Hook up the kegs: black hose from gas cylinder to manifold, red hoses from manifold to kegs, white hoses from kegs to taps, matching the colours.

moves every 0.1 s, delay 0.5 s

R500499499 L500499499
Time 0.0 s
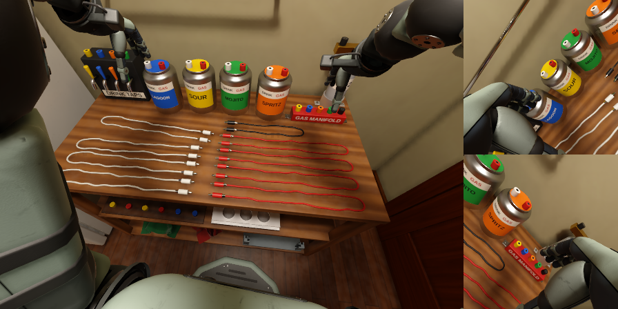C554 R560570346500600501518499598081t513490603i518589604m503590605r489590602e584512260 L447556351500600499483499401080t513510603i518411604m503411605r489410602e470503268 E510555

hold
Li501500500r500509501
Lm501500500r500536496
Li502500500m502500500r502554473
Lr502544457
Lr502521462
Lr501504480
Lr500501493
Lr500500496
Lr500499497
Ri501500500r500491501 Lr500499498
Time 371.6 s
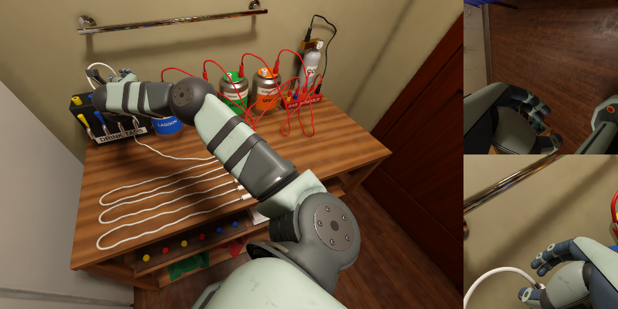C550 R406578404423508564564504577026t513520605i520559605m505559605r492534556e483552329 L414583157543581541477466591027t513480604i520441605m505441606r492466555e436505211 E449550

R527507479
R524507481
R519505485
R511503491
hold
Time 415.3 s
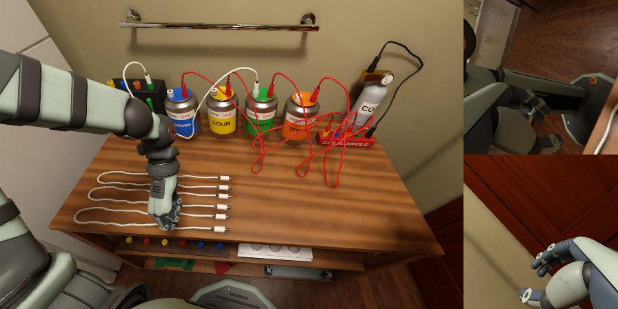C550 R660568308536484592592491463026t512520604i520559605m505558605r492534555e591521261 L466609297526597498528494596027t513480604i520441605m505441606r492466555e432509283 E513550

L512501519499498501500e497515524
L519503530499497502500e504520531
L523504538499496503500e514521533
L526504543500495503500e523522532
L527503544500495503500e528522530
L527502544500495503500e532524528
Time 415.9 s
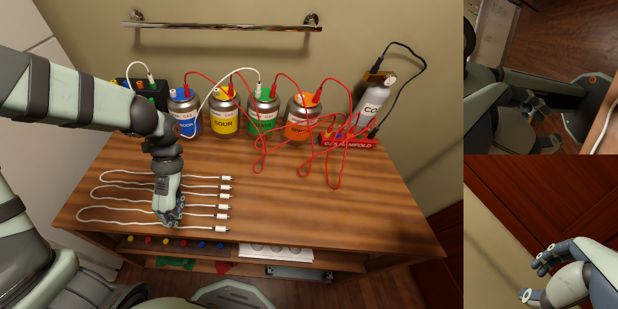C550 R661568307536484592592491462026t512520604i520559605m505558605r492534555e591521260 L468609300526597498528494596027t513480604i520441605m505441606r492466555e432510285 E513550

L526502545500495503500e537526526
L526505545500494503500e544530524
L526510542500494503500e549535521
L520520532500495503500e541537517
L512529521500496502500e530537514
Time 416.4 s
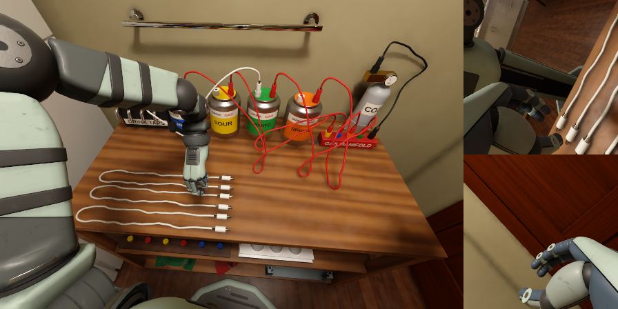C550 R661568307536484592592491462026t512520604i520559605m505558605r492534555e591521260 L480611321521598498520497598027t513480604i520441605m505441606r492466555e439520300 E513550

L505528512500497501500e519532511
L502522506500498501500e513525508
L500512502e508514504
L499504500501499500500e504506501
hold
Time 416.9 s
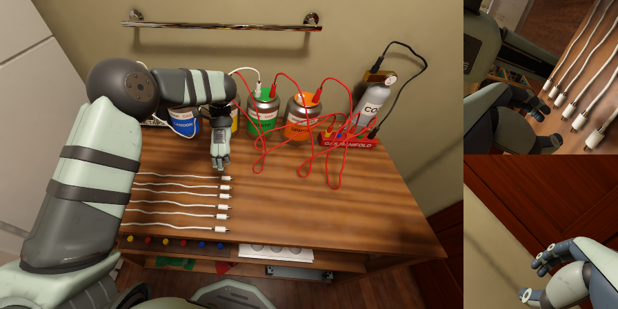C550 R661569307536484592592491462026t512520604i520559605m505558605r492534555e591521260 L493618341515599498511500599027t513480604i520441605m505441606r492466555e460536312 E513550

hold
L499506499500500502500
L499514499500499504500
L499523498501499505500e512520503
L499527498501499505500
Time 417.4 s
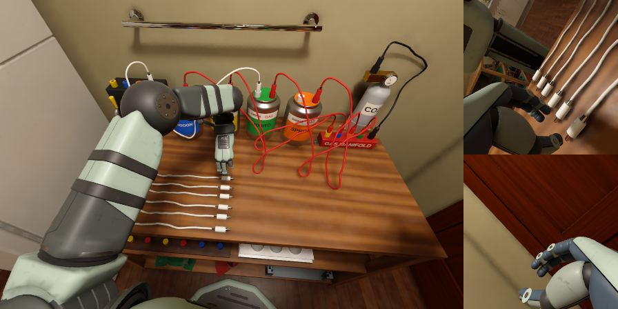C550 R661568307536484592592491462026t512520604i520559605m505558605r492534555e591521260 L494626344514599499508500600027t513480604i520441605m505441606r492466555e466546315 E513550

L499525498500499504500
L498520498
L499514499
L499509499
hold
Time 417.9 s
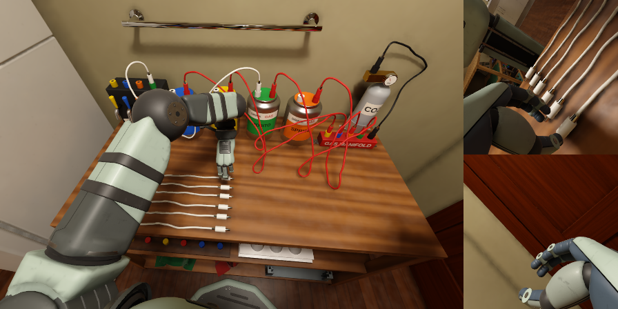C550 R661568307536484592592491462026t512520604i520559605m505558605r492534555e591521260 L494633343508600499507500600027t513480604i520441605m505441606r492466555e469551316 E513550

hold
L499500499501500500500
hold
hold
L499502499
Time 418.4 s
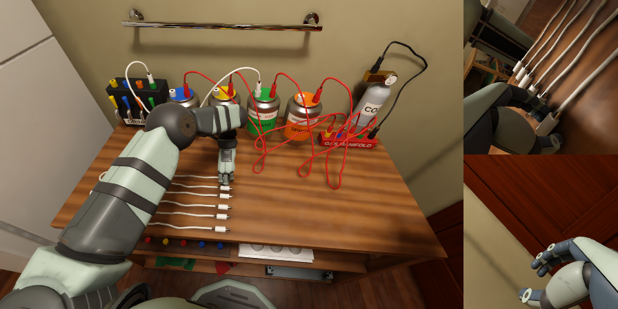C550 R661568307536484592592491462026t512520604i520559605m505558605r492534555e591521260 L494641343505600499506501600026t513480604i520441605m505441606r492466555e471558317 E513550

L499504499i500501501m500503500
Lt500497500i500504500m500506499
hold
L499505500t500497501i500505500m500505500
Lt500497500m500504500
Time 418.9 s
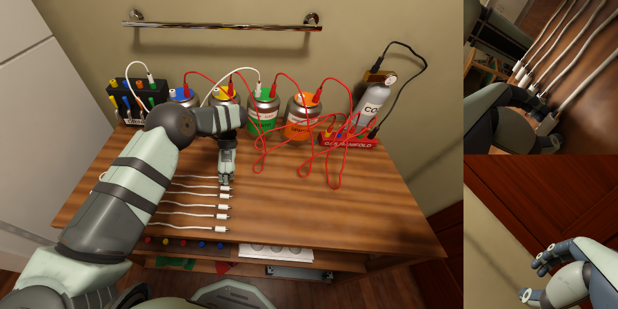C550 R661568307536484592592491462026t512520604i520559605m505558605r492534555e591521260 L494641343505600500506500600026t513480604i520441605m505441606r492466555e471558317 E513550

Lt500497500i500505500m500504500
Lt500496500i500506500m500505500
Lt500496500i500506500m500505500
Lt500501500i499507500m500499500
Li499509499m500499499
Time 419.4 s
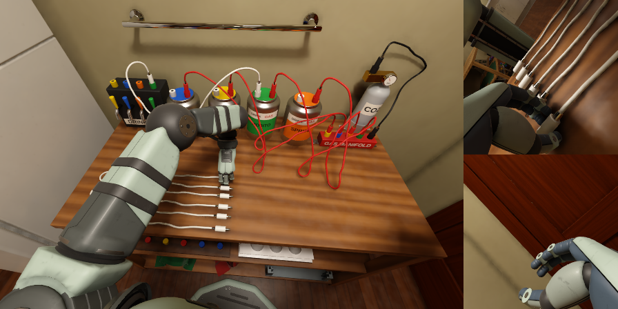C550 R661568307536484592592491462026t512520604i520559605m505558605r492534555e591521260 L494641343505600499506500600020t513478604i520443605m505447605r492466555e471559318 E513550

Li499510499
Li499511499
Li499512498
Lt500495499i499509497m500502499
Lt501487497i498512496m500506498r500500498
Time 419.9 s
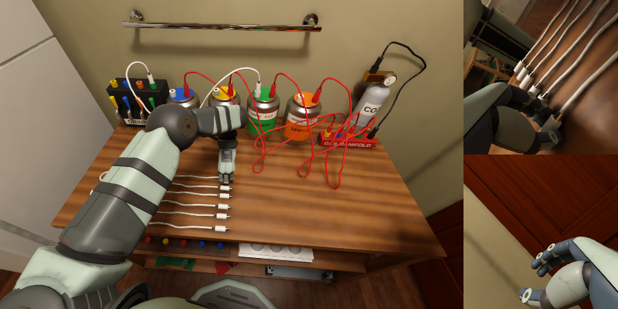C550 R661568308536484592592491462026t512520604i520559605m505558605r492534555e591521261 L494641343505600499506501600016t513476605i520445607m505450606r492466555e471559318 E513550

Lt501480494i497513494m500509496
L498505502t502480493i497514494m499509496r500500497
L498501502m499509496
L499496501i497513495m499509496r500500498
L499488500r500500498
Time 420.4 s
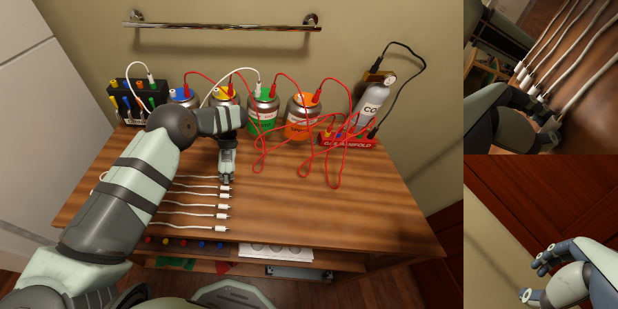C550 R661568308536484592592491462026t512520604i520559605m505558605r492534555e591521261 L494641343505600499506501600013t513476604i521450607m505450605r492466555e471559318 E513550

L499479498r500500498
L499476497
L499479498r500500498
L499487499
hold
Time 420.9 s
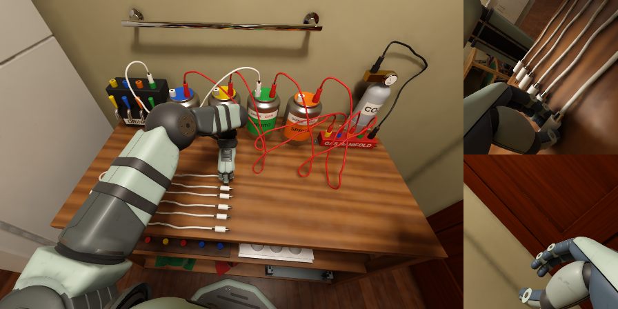C550 R661568307536484592592491462026t512520604i520559605m505558605r492534555e591521260 L494641343505600499506500600010t512474604i521452606m505451604r492466552e471558317 E513550

Lr500499498
hold
L498498499t503479492m500510496
L497490499503502500500t503478491i497514494m500510495r499499499
L496480499506505499500i497514495
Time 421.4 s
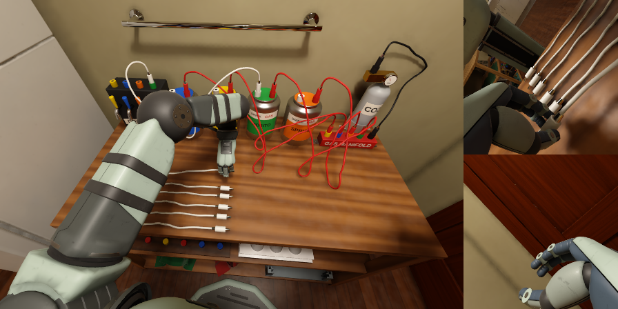C550 R661568307536484592592491462026t512520604i520559605m505558605r492534555e591521260 L494631343505600500506500600010t512474604i520452606m505451604r492466549e471551315 E513550

L494468499509509498500m499511495
L492460499511511498500
L492454500513512498500
L492453500513512498500
L491452500514513498500
L491453500514513499500
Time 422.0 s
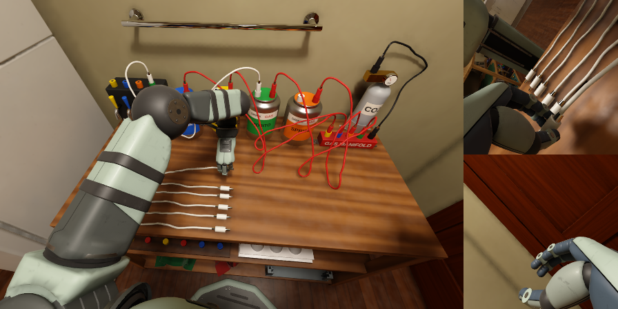C550 R661568307536484592592491462026t512520604i520559605m505558605r492534555e591521260 L493629343505600502508497600010t513474604i520452606m506451605r491465547e469547314 E513550

L490454501514513499500
L488457502513513499500
L485461504513513499500
L483464505514513500500
L480469506514513500500
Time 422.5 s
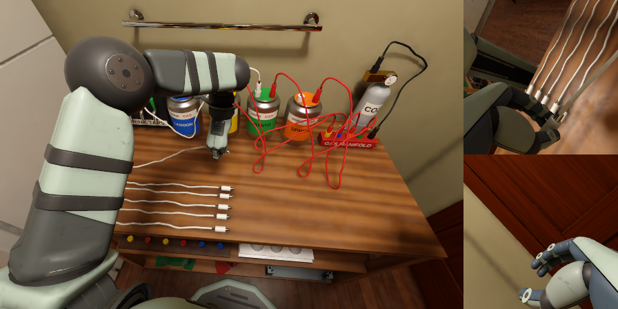C550 R661568307536484592592491462026t512520604i520559605m505558605r492534555e591521260 L490604345513596524530473591010t513474604i519452606m506452605r491464547e462526304 E513550

L477473507514513501500e482483476
L474478509514513502500e481486478
L472482511514512502500e479490482
L469488513515512502500
L466492514515512503500
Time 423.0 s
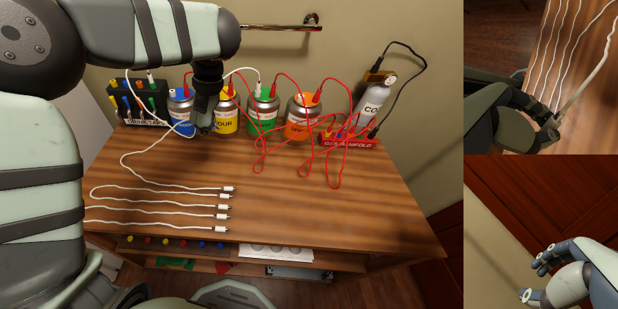C550 R661568307536484592592491462026t512520604i520559605m505558605r492534555e591521260 L484582348523587543550452572010t513474604i519452606m506452605r491464547e455511290 E513550

L464495514514512504500
L462498515514511504500
L461500516515511504500
L459501517516511505500
L457500518516510506500e464511496
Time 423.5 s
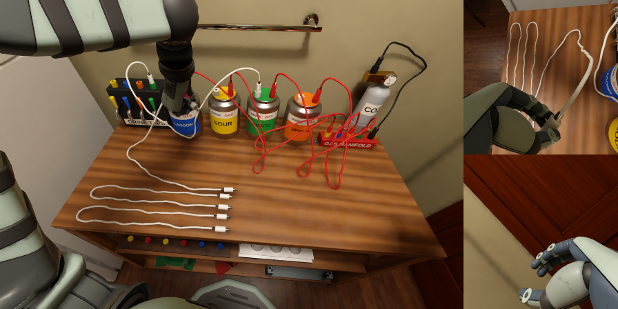C550 R661569307536484592592491462026t512520604i520559605m505558605r492534555e591521260 L471571354532575557565438544010t513474604i519452606m506452605r491464547e443505279 E513550

L457501518515509506500e454521503
L456501518515508507500t502477491i498513495m498511494r500499500e446532507
L455502519516508508500e444540507
L454501520517507508500e448545505
L455500520517506508500m501509495e452551503
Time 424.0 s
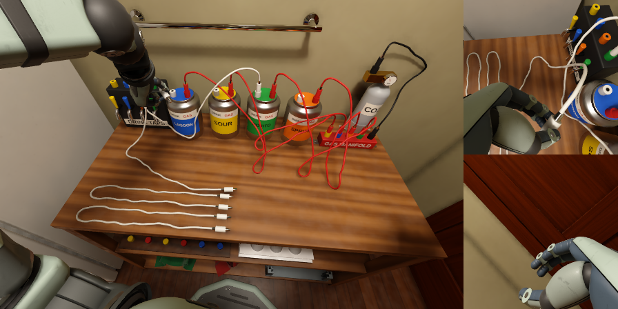C550 R661569307536484592592491462026t512520604i520559605m505558605r492534555e592521260 L452570363541561568576436512010t513474604i519452606m506452605r491464547e427506274 E513550

L454500520517504509500e457555501
L454501520517503509500e462559499
L454502520517503510500e468562498
L454502520517502510500e474565495
L455502520517502510500e482562495
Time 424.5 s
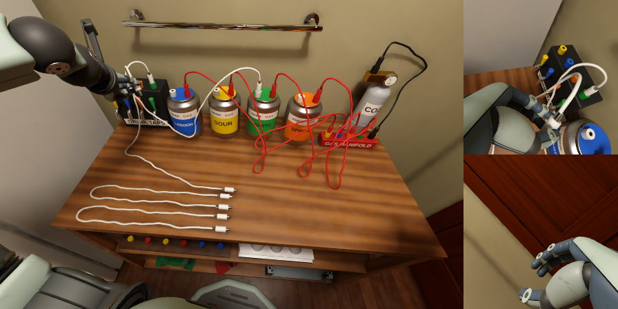C550 R661568307536484592592491462026t512520604i520559605m505558605r492534555e592521260 L430570374546547576583446483010t513474604i520451606m503452604r491463547e401523275 E513550

L454503519517501510500e488553495
L453504520517501511500e493537495
L456505520517501510500
L464511518515502509500
L475515515512501507500
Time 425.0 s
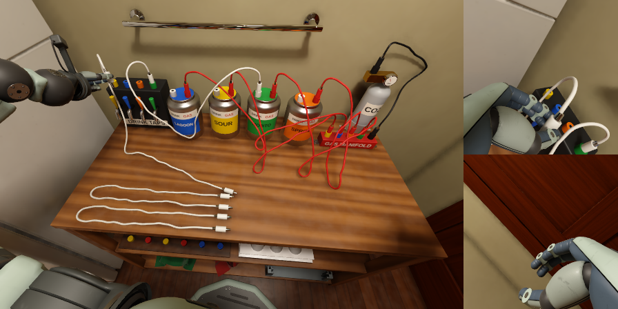C550 R661568307536484592592491462026t512520604i520559605m505558605r492534555e592521260 L406570386546530584588468464010t513474604i520451606m506452604r491463547e382554274 E513550

L489517510507501504500
L500516506
L503510502
hold
hold
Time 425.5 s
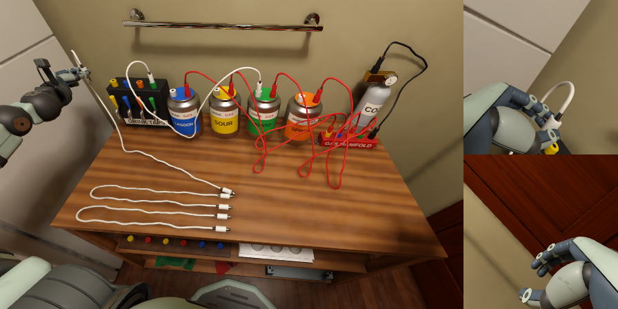C550 R661568307536484592592491462026t512520604i520559605m505558605r492534555e591521260 L383574397544513589590494456010t513474604i520451606m506452604r491463547e379570273 E513550

Lt501477491i498512495m499511495
hold
hold
L502498499
L502497498
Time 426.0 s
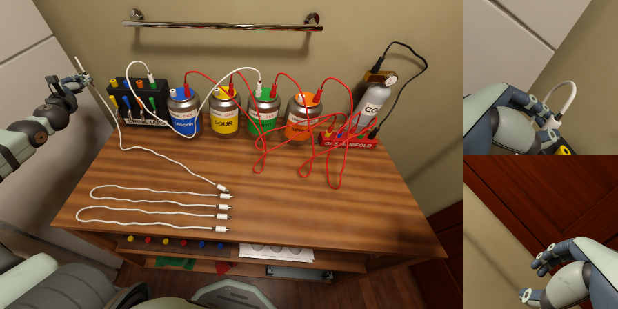C550 R661568307536484592592491462026t512520604i520559605m505558605r492534555e591521260 L381581401545509589589500455010t513474604i520451606m506452604r491463547e381566277 E513550

hold
Li498511496
hold
hold
L504500507
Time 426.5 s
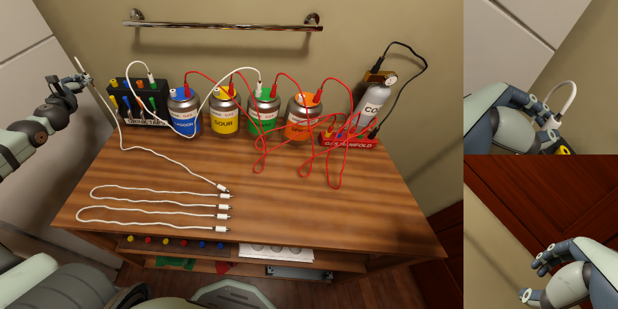C550 R661568307536484592592491462026t512520604i520559605m505558605r492534555e591521260 L381581401545509589589500455010t513474604i520452606m506452605r491463547e381566277 E513550

L508501516500500501500
L513502524
L515503527499500501500
L514503525
L511501520
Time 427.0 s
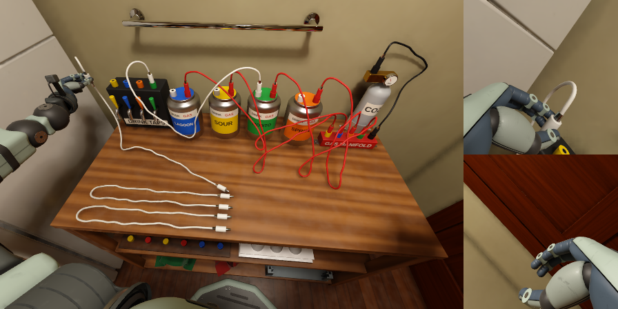C550 R661568307536484592592491462026t512520604i520559605m505558605r492534555e591521260 L381580401545509589589500455010t513474604i521452606m506451605r491463547e381567277 E513550

L508500513
L506500508
hold
L501499500
hold
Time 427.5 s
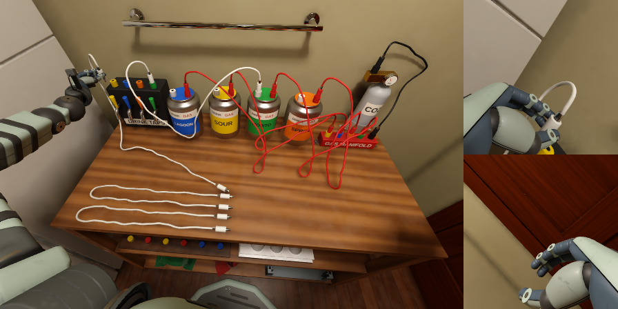C550 R661568307536484592592491462026t512520604i520559605m505558605r492534555e591521260 L387583413545511589589500455010t513474604i521452606m506451605r491463547e390559291 E513550

hold
L500499498
L500500498
L500502498
L500503498t502477491i498510497m498512494
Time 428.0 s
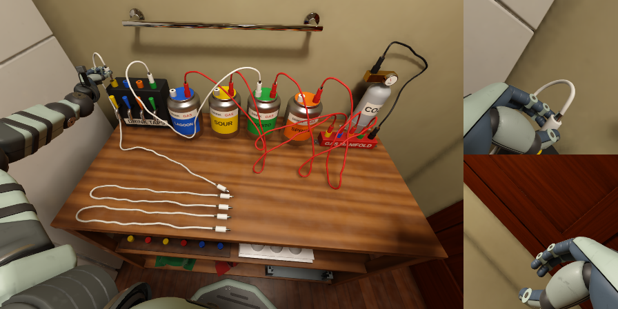C550 R661568307536484592592491462026t512520604i520559605m505558605r492534555e591521260 L389583417545511589589500455010t513474604i521452606m506451605r491463547e394559296 E513550

L500503498
L501503498
Li497511496m500510495
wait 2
L501500499498500501500t503476490m501511494
L500500499496500502500t503475489i497512495
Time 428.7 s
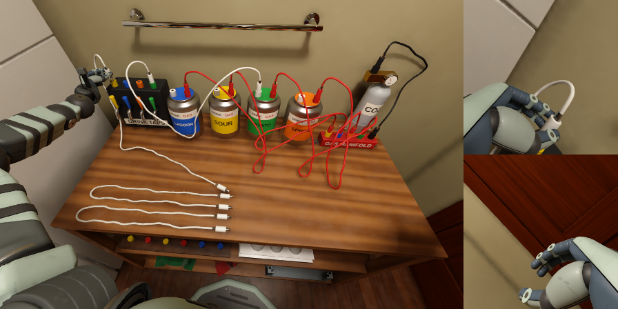C550 R661568307536484592592491462026t512520604i520559605m505558605r492534555e591521260 L389585417545511589589500455010t513474604i521451607m505452605r491463547e394559296 E513550

L500501499m501512493
L500502499m500513493
L500504499
L500504499t501476490i497513495m497514492
L500505499
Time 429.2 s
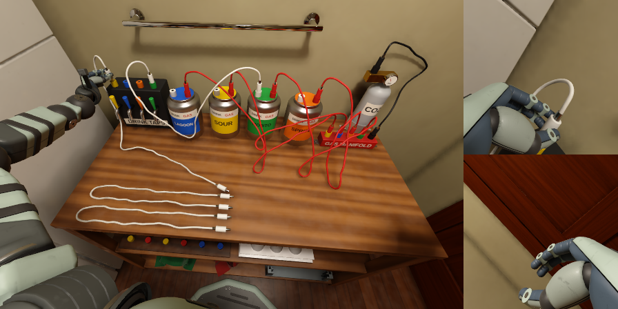C550 R661568307536484592592491462026t512520604i520559605m505558605r492534555e591521260 L389585417544512589589500455010t513474604i521451607m504451605r491463547e394559296 E513550

L500506499
L501507499t500476490m503509496
L501508499
Lt497476490
Li495515495m502511495
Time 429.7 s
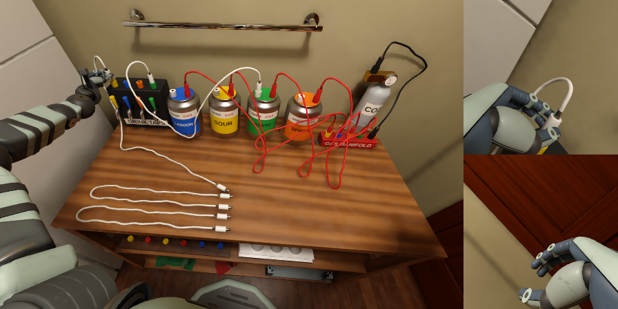C550 R661568307536484592592491462026t512520604i520559605m505558605r492534555e591521261 L388586417544514589590500455009t515473604i522450607m503452604r491463547e394559297 E513550

hold
hold
L501504499498500505500t495477490i497516494m498512494
L502502499498500508500t494475489m498513493
L502504499499500507500t494474488
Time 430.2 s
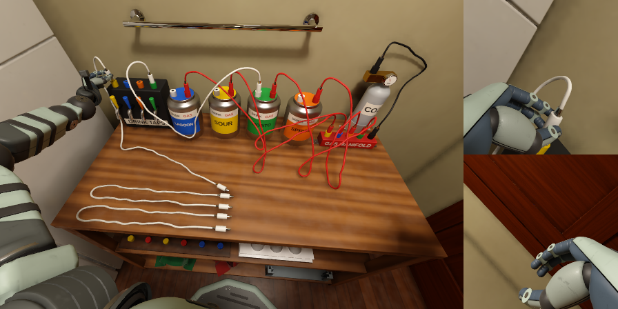C550 R661568308536484592592491462026t512520604i520559605m505558605r492534555e591521261 L388587418544513589590501455009t517472604i523449607m503452604r491463547e394560298 E513550

L500506499i495515494
L499507499i494513495
L499508500499500500500
L499508501
L499506502t494474488i496515494
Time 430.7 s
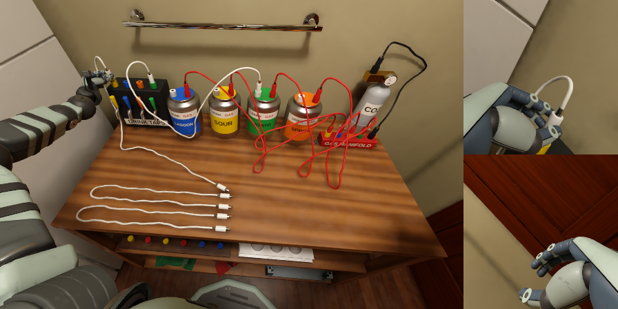C550 R661568308536484592592491462026t512520604i520559605m505558605r492534555e591521261 L389587417543518589589506455009t517473604i523451607m506452604r491463547e395559298 E513550

L498505500
L497506499
L498506497
L499506497
L500505498
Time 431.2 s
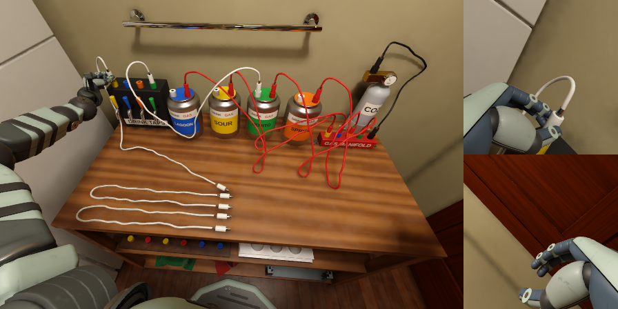C550 R661568308536484592592491462026t512520604i520559605m505558605r492534555e591521261 L389588418543518589589507455009t517473604i521450607m507452604r491463547e395559298 E513550

L501505500t493474488m497514493
L500505501
L499505501
Li497513495
L499505499
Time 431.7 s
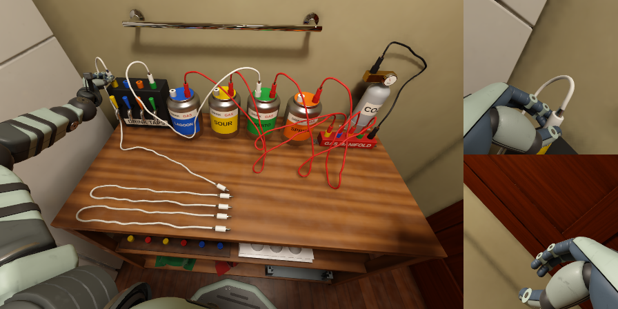C550 R661568308536484592592491462026t512520604i520559605m505558605r492534555e591521261 L389588417543518589589507455009t517473604i521451607m508452604r491463547e394559298 E513550

hold
hold
Lt492473488
hold
hold
